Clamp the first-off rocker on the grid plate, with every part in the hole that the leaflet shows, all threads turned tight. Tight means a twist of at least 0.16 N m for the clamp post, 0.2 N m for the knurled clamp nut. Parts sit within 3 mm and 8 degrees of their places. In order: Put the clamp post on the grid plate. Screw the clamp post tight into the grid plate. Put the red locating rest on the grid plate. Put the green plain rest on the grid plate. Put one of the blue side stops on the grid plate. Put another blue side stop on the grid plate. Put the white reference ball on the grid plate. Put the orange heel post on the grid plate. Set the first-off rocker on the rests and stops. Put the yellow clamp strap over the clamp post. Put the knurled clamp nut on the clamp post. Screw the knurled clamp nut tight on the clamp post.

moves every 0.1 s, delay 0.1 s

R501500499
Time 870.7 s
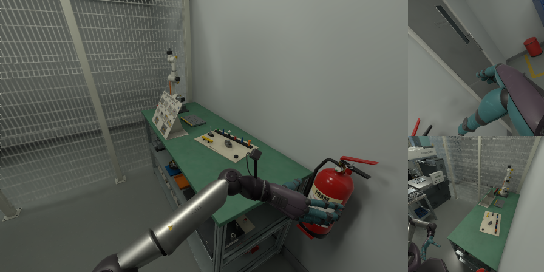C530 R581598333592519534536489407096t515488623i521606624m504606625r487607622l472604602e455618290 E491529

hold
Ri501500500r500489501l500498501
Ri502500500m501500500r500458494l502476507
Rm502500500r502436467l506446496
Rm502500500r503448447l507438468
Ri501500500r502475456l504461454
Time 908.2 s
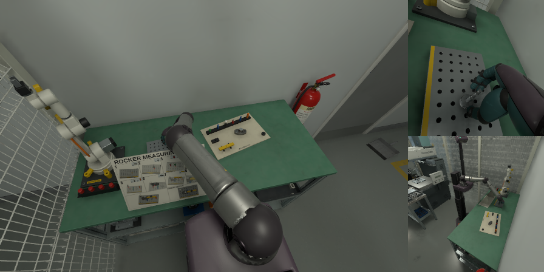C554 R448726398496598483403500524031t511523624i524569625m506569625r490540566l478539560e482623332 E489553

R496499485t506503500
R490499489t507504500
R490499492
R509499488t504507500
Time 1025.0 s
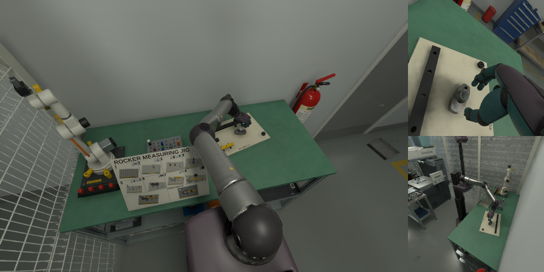C554 R562713426500600500600500506045t515517624i524577625m506577625r490540566l478539560e503634343 E489553

hold
hold
R501507500t500501500
R501515501t501512498i500494499m500495499r500500499l500500499
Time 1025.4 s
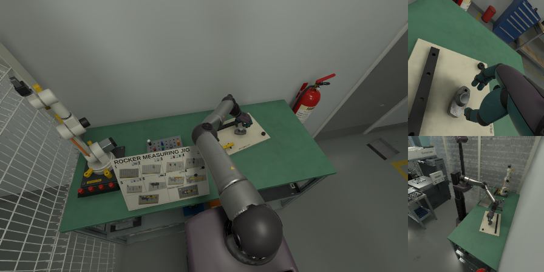C554 R563714426500600500600500506045t515517624i524577625m506577625r490540566l478539560e504634344 E489553

R501522502t500504500i500495500m500496500r499500500l501500500
R500524502t500510498i500495499m500495499r500500498l501500499e513519499
R500520501t499500501i500497501m500497501r500500501l501500500e511517499
R500515499t500508501i500489501m500489501
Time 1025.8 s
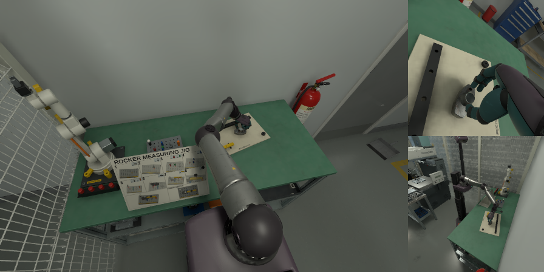C554 R563721427500600500600500506031t515525623i524571625m506572624r490540565l479539559e508640344 E489553

R500507499t500507502i500490501m500489501r500500501l500500501
Rt501513497i499493498m500493498r500500499l500500499
Rt503527490i498488495m500488494r500500497l500500498
Rt502521492i499492496m500491495
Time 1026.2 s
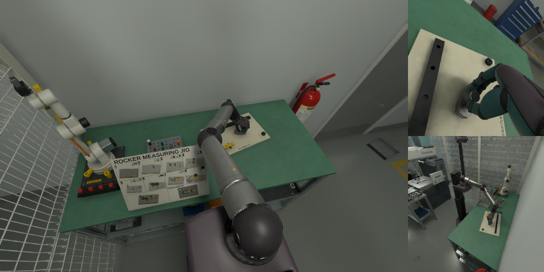C554 R563724427500600500600500506018t515531624i523564625m506565625r490540566l479539559e509641344 E489553

Rt502524490i499489496m499488494r500500497l501500497
Rt502523491m499488495r500500497
Rt502523490i498488496r500500497l501501497
Rt502523490m500488495r500500497
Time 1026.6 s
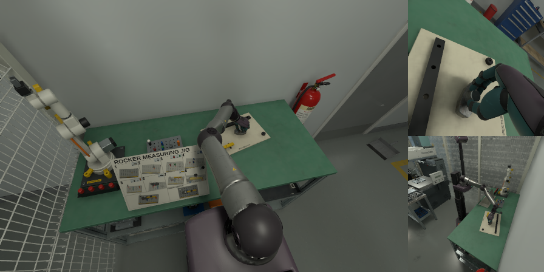C554 R563724427500600500600500506016t516533624i524563625m505564625r490540562l479539556e509641344 E489553

Ri498489496r500500497l500500498
Rl500500498
Rr500501497l500500498
hold
R501498499
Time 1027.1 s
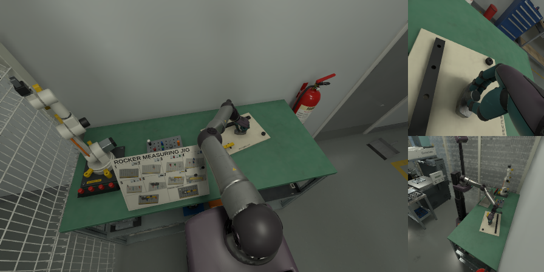C554 R563724427500600500600500506016t516533623i524563624m506564625r491541557l479540552e509641344 E489553

Rt501523491r499501499l500501499
hold
hold
R501490499r500502499l500501499
R501480499500499500500
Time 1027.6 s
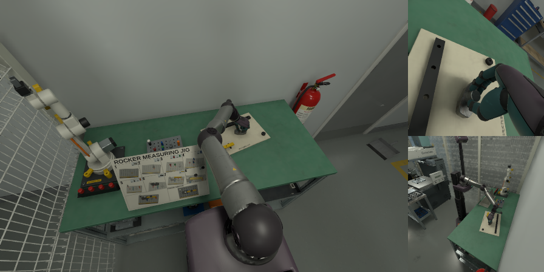C554 R563724427500600500600500506016t515533623i524563624m506564625r490541557l479541551e509641344 E489553

R500463499500495500500
R499450499500490500500
R498446498500485500500t502526489i498488496m500486494
R495450497500481500500t503529487i498486495m500485493e472464493
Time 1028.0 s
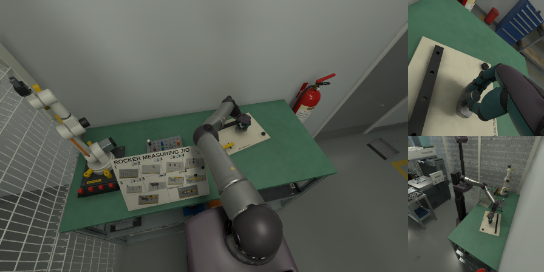C554 R563712427500600500599500513016t515533623i524563624m506564625r490543556l478541551e501630343 E489553

R489460495500478499500t504532484i497484494m500483492
R483468494500477499500
R477476492500476499500t504534484i497482494m499481492
R474480491499476499500
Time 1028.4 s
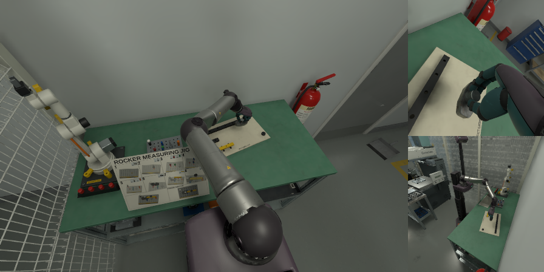C554 R559699426500600500592500538015t515533623i524563624m506564625r490543556l478541551e491618338 E489553

R471484490500477499500t504533485
R470487490500477499500t503530487i497485494m499483492
R469490490500477499500t503526489i497487495m500485493
R469492490500477499500t502523491i497489496m500487494
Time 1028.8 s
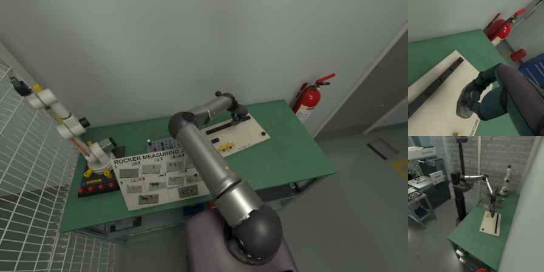C554 R549694423502600500578499563015t515533623i524562625m505564625r490543556l478541551e485606333 E489553

R468494490500477499500t502521493i498490497m501488495
R469495490500477500500t502519493i498491497m500489495
R469496490500476500500
R469496490500476500500t502519494m499490496
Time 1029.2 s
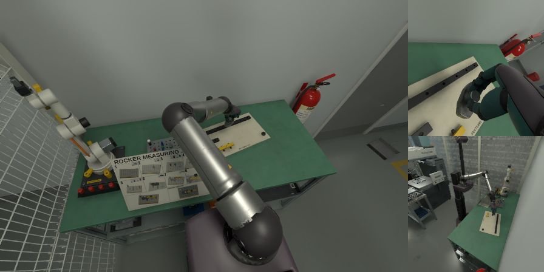C554 R538692420503600500557498582016t515532624i524562625m506564625r490543556l478541551e487591330 E489553

R469497490500476500500t502520493m499489495
R468497490500477500500t503522492i498490497m500488495
R469497490501477499500m500488495
R468497490501477500500
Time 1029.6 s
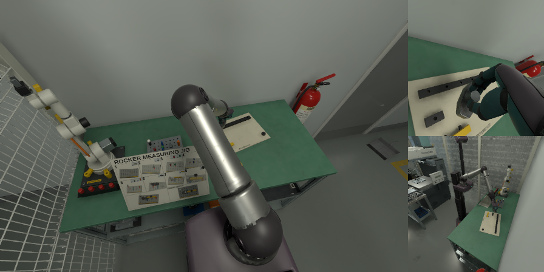C554 R526692417503600501532498595016t515532624i524562625m506564625r490543556l478541551e499577330 E489553

R468497490501476500500t502522492
R468497491500476500500
R468497491501476500500
R468497490501477500500
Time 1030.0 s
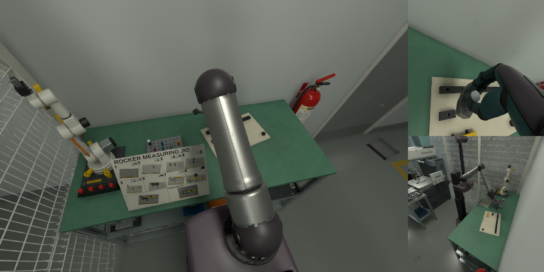C554 R515692414504600503504497600016t515532624i524562625m506564625r490543556l478541551e515569332 E489553

R469497490501477500500
R469497490501477500500
R469498490500476501500t502521492
R468498490500476501500
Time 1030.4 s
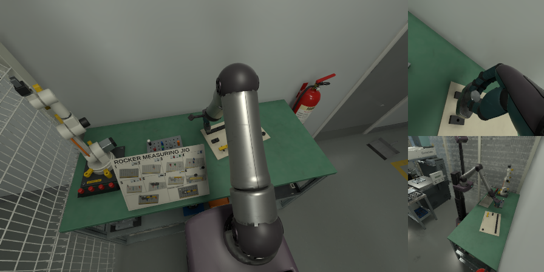C554 R504692410503600505476496597016t515532624i524562625m506564625r490543556l478541551e528568334 E489553

R469498490500477501500
R468498490501477500500
R469498490501477500500
R468498490501476500500
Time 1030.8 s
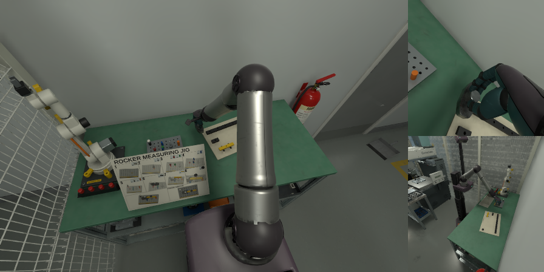C554 R492692407502600506449496586016t515532624i524562625m506564625r490543556l478541551e536571336 E489553

R469498490501476501500
R469498489500477501500
R469498490501477501500
R469498490501477500500
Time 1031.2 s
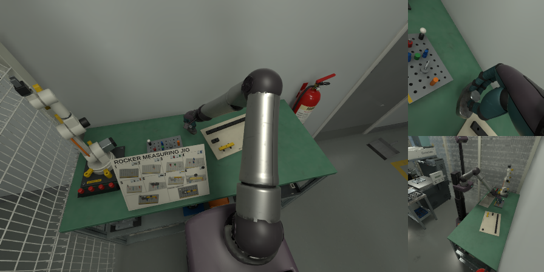C554 R481692404500600507427495568016t515532624i524562625m506564625r490543556l478541551e543576339 E489553

R469498490501477500500
R468497490501476501500
R469498490500476501500e502523511
R469498490500477501500
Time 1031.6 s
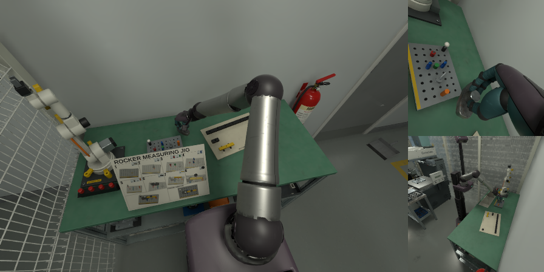C554 R470692401498600508411495545016t515532624i524562625m506564625r490543556l478541551e546584342 E489553

R469498490500477501500
R468498489501477501500
R469498490501477501500
R469499490501477501500
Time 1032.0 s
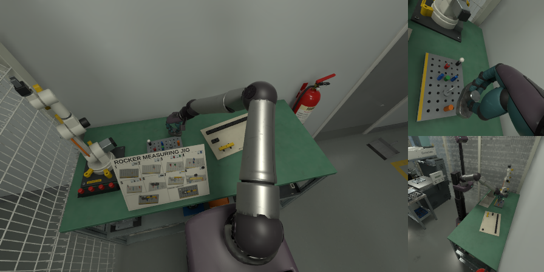C554 R458692397495600507402494518016t515532624i524562625m506564625r490543556l478541551e543591346 E489553

R469500490501477501500
R471502490501478501500
R480501493500484501500
hold
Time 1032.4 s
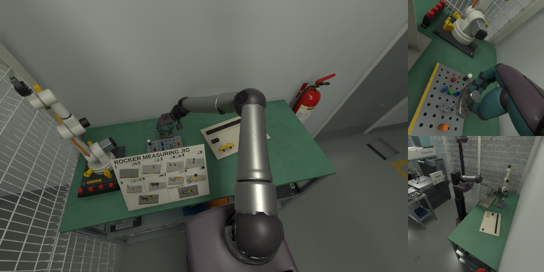C554 R448693394493600507401493491016t515532624i524562625m506564625r490543556l478541551e537600348 E489553

hold
hold
hold
R488504496501492500500
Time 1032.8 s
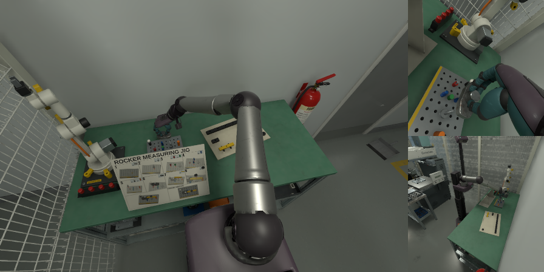C554 R446693394492600506401493487016t515532624i524562625m506564625r490543556l478541551e537601349 E489553

R476512493501485500500
R468526490500482500500
R471536491500484500500
R481537493500490500500
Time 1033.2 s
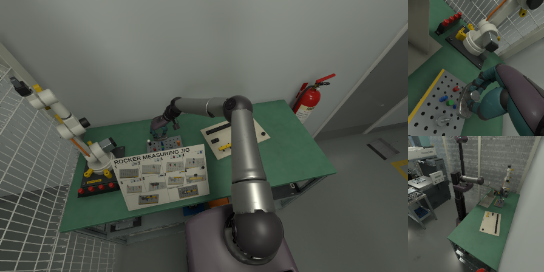C554 R438699392491600505405493471016t515532624i524562625m506564625r490543556l478541551e527611350 E489553

R491529496
R499516498
hold
R501500499501500501500
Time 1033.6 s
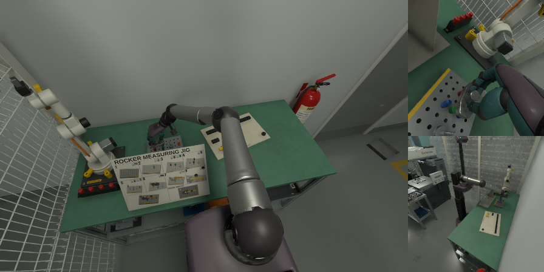C554 R435709391491600504407493465016t515532624i524562625m506564625r490543556l478541551e523619350 E489553

hold
hold
R500499499497504496500
R500501499494508492500
